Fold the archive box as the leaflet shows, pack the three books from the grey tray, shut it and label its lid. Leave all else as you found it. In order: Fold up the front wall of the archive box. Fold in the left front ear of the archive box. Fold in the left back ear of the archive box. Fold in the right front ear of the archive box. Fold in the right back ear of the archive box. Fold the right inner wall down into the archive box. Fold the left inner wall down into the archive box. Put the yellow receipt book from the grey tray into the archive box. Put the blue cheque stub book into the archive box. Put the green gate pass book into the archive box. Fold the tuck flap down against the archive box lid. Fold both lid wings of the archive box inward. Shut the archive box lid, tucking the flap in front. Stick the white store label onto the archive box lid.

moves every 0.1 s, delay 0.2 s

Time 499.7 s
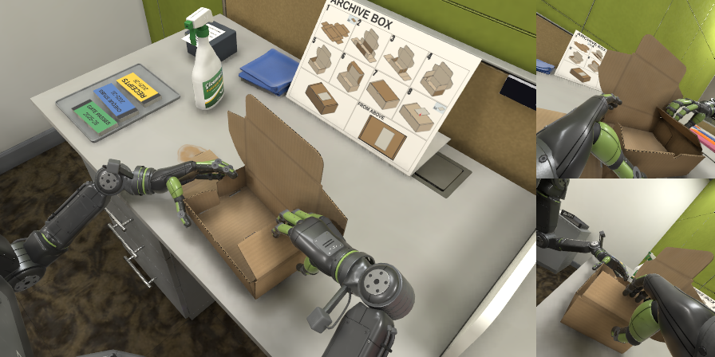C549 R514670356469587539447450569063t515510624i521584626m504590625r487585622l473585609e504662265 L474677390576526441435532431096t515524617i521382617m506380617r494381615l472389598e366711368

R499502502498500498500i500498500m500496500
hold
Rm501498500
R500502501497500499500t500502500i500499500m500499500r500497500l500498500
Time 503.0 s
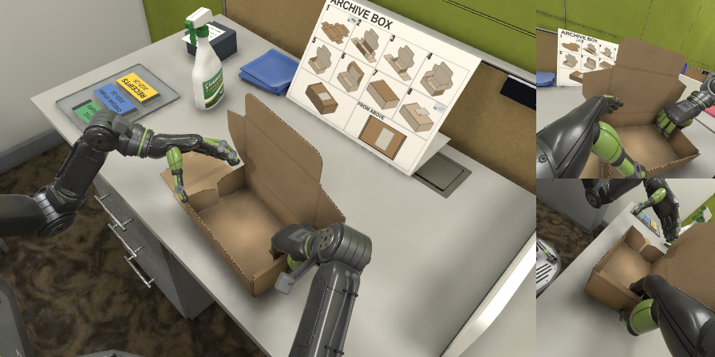C549 R514687356500600500439500579004t516540621i521558623m504559623r488559621l472562609e505655271 L475662390558560445423517438096t515517620i521388621m504385621r488388619l472392600e380697394

L504499493515510501500t500494502i500504501m500500499
L504499493514510501500t500499501i500502501m500502501l500501501
L504499494514510501500t500497501i500501501r500501500
L503499494515511501500t500491502i500504501m500503501r500501500
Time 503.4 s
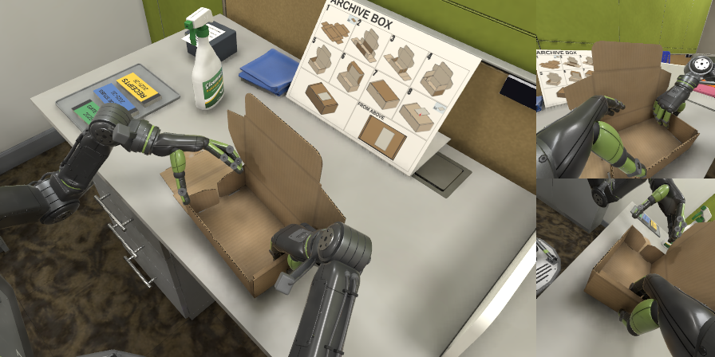C549 R514687356500600500439500579004t516540621i521558623m504559623r488559621l472562609e505655271 L477662387549573452415528456096t515513622i521395624m504391623r488392621l472395601e382692400

L503499494515511500500t500498501i499500500m500501500
L504499494514510500500t500494502i500504501m500505501r500501500l500501501
L504499493514509501500t500503500i500499500m500502501
L504499493515510501500m500502501r500501500
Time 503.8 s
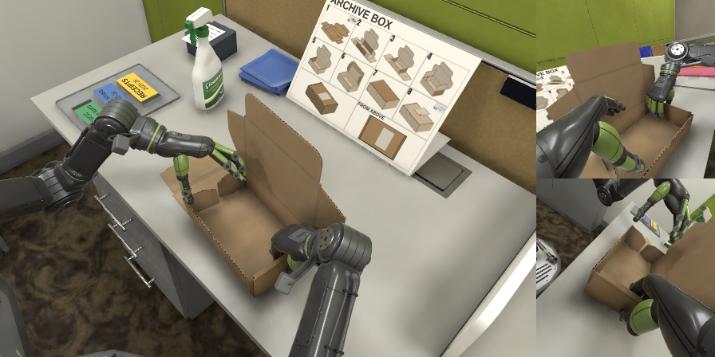C549 R514687356500600500439500579004t516540621i521558623m504559623r488559621l472562609e505655271 L478662385541583463409535478096t515509624i521396625m504393624r488394621l472395602e384687404

L503500494515510501500r500501500
L503500494515510501500t500501500i500501500m500501500r500501500l499500500
L504499493514510501500r500501500
L504499493514510501500t500498500m500502500r500501500
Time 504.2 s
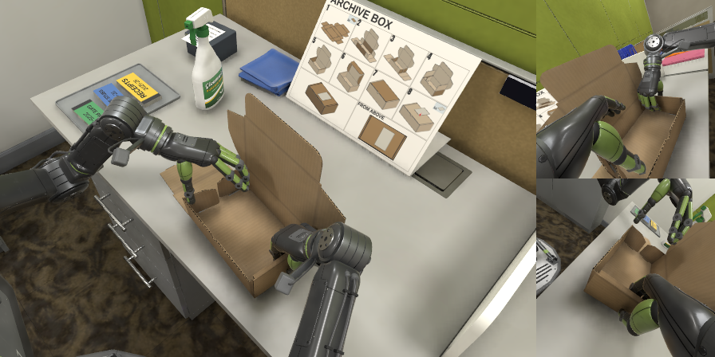C549 R514687356500600500439500579004t516540621i521558623m504559623r488559621l472562609e505655271 L479662382535591477407536500096t515511624i521396625m504395625r488395621l473397603e388682407

L503499493515510501500m500501500l500499500
L503499493515510501500t500499500i500501500m500501500r500501500
L504499494514510501500m500501500r500501500
L504499494514510501500t500499501i500501501r500502500l500501500
